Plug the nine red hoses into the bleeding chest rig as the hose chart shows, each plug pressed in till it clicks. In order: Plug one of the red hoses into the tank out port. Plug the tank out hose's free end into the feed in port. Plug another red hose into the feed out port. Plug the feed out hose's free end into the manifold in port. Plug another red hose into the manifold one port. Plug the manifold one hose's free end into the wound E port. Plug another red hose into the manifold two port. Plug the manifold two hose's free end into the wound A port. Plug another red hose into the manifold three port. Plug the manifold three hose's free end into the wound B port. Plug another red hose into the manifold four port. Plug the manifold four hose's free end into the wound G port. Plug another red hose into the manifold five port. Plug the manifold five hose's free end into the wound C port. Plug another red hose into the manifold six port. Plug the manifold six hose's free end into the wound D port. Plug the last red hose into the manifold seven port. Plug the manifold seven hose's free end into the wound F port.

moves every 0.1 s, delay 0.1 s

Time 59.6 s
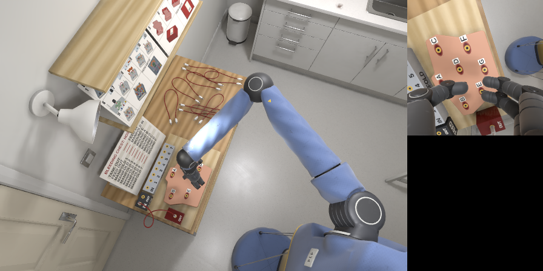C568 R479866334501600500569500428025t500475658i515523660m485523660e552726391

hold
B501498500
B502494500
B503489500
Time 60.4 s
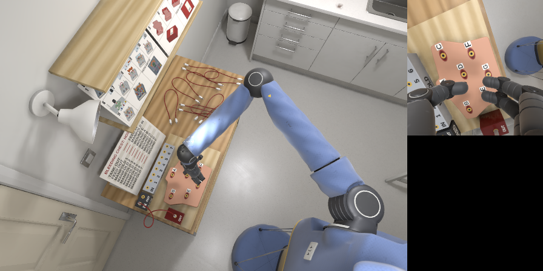C568 R479866341501600500569499428025t500475658i515523660m485523660e553726399

B511465500
B512462499
B512459499
B514455500
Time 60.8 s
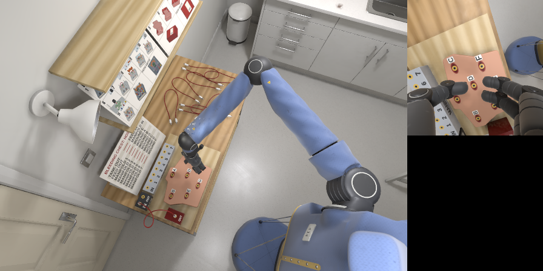C568 R480866354501600500569499428025t500475658i515523660m485523660e554726414

B514454500
B514452499
B515451499
B516450500
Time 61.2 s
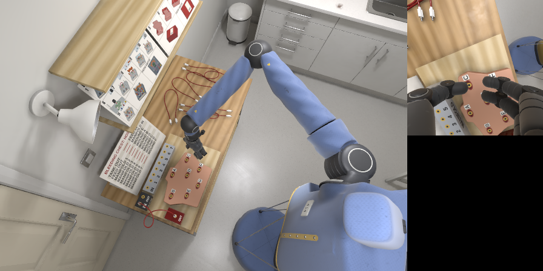C568 R482866375501600500569499428025t500475658i515523660m485523660e555726436

B515451500
B515452499
B515452499
B514455500
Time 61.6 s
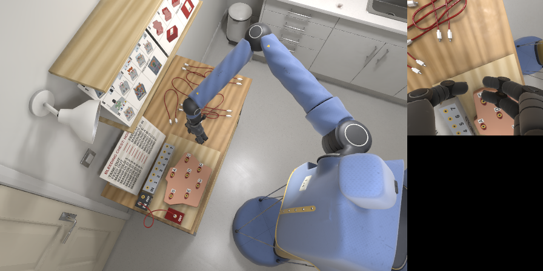C568 R484866401501600500569499428025t500475658i515523660m485523660e557726458

B513457500
B512460500
B512463500
B511466499
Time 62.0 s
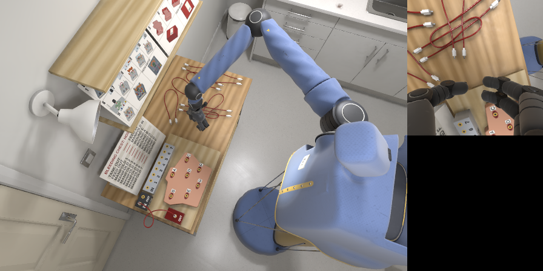C568 R485866421501600500569499428025t500475658i515523660m485523660e558726478

B509470499
B507475500
B506480500
B505485500
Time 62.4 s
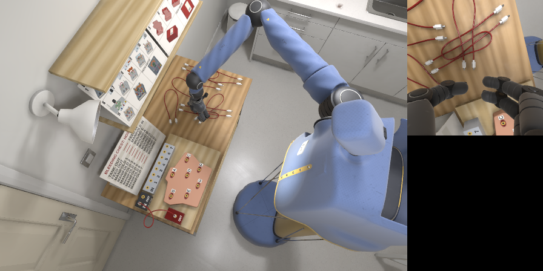C568 R486866435501600500569499428025t500475658i515523660m485523660e559726492

B503490500
B501495500
hold
hold
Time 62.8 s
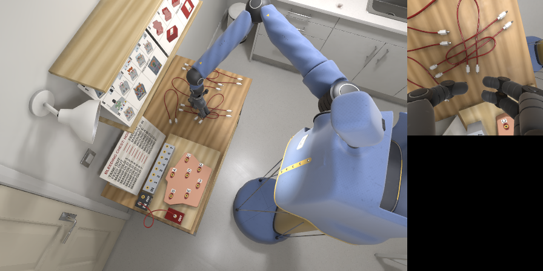C568 R486866440501600500569499428025t500475658i515523660m485523660e559726497

hold
hold
R498501501
R495503503500502500500
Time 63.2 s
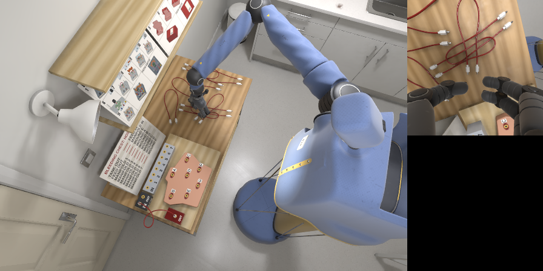C568 R487866440501600500569499428025t500475658i515523660m485523660e560726497

R490507506500509500500
R487510509500516501500
R486512510501521501500
R485511510501525500500
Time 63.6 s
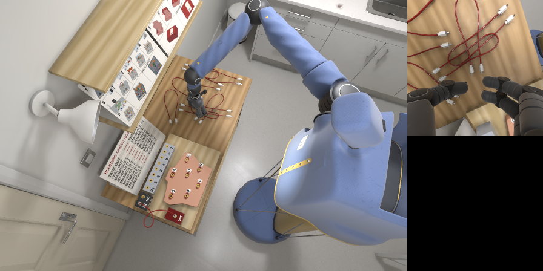C568 R482870443501600499559499419025t500475658i515523660m485523660e559730497

R484513509500526500500e492516495
R482515509500526500500e492515494
R480517509500526500500
R480519510501525500500
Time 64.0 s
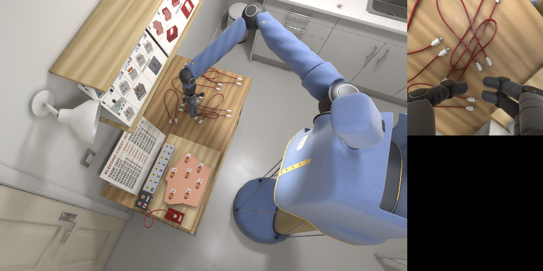C568 R476876447501600499529499404025t500475658i515523660m485523660e555736494

R481520512501525500500
R480518512501526501500
R483517512501526501500
R485516512501524501500e493518492
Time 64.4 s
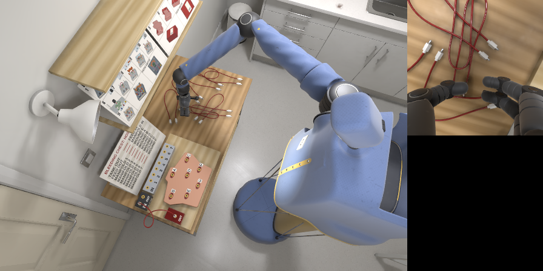C568 R466885453502600499484499401025t500475658i515523660m485523660e551745491

R487518511501519502500
R489520508501513502500
R495516505501507501500
R499509501
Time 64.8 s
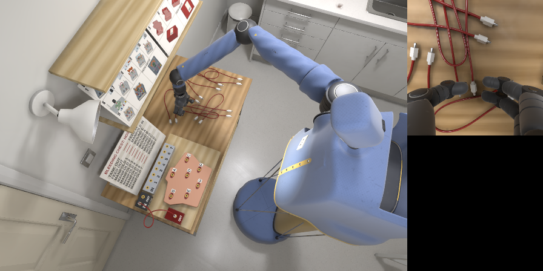C568 R459894458501600499456499410025t500475658i515523660m485523660e548753488

R500503499
hold
hold
hold
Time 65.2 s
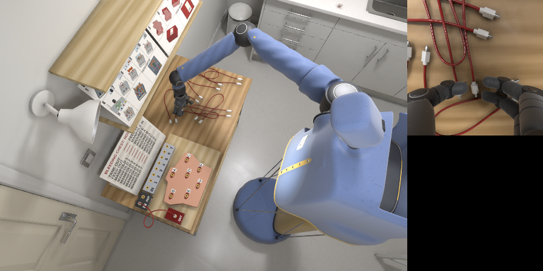C568 R459897459500600499454500411025t500475658i515523660m485523660e548755487

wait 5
R501499499
R501501500
R501503500501500500500
R501503500
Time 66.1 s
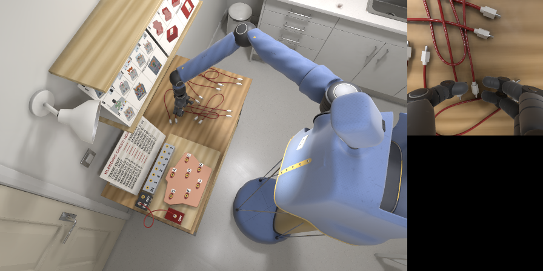C568 R459898459500600500454500411025t500475658i515523660m485523660e548755487

R501503499
R501503499
R501504498500500501500
R501504498
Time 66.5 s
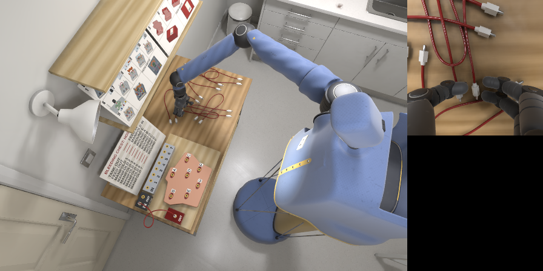C568 R459900459500600500454500411025t500475658i515523660m485523660e548756486

R501504499
R500504499
R500504499
R500503499
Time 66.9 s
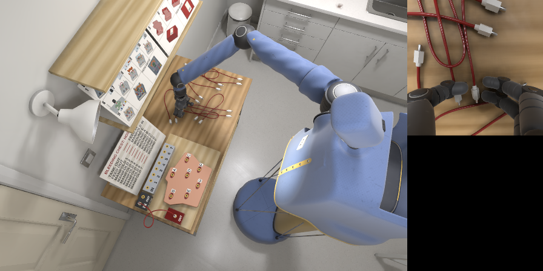C568 R459903459499600500454500411025t500475658i515523660m485523660e548758486

R500503499
R501504499
R501504499
R500497499
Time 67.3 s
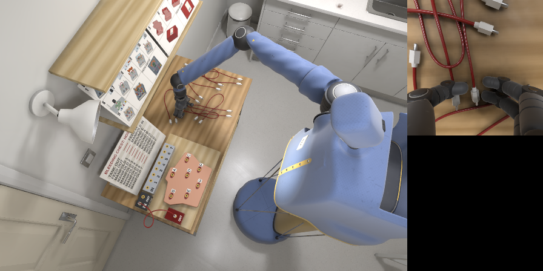C568 R459904459499600500454500411025t500475658i515523660m485523660e548760485

hold
R501499500
hold
R501498499
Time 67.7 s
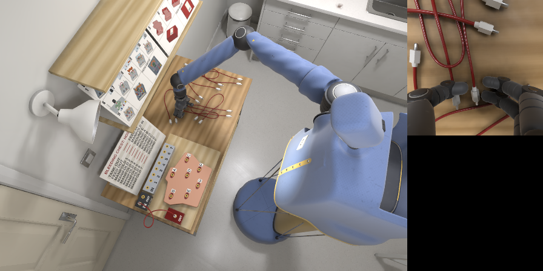C568 R459904459499600500454500411025t500476658i515523660m485523660e548760485

hold
Rt500499501
hold
hold
